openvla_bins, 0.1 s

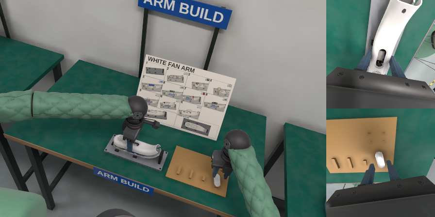R 225 263 1081, -13 71 69, 99 17 1, 35. L -127 145 1139, -13 71 69, -30 63 -71, 51. Base. Camera 964, 13 -71 -69

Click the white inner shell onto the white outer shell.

128 128 128 128 128 128 81 127 131 131 128 128 128 90 128 128 128
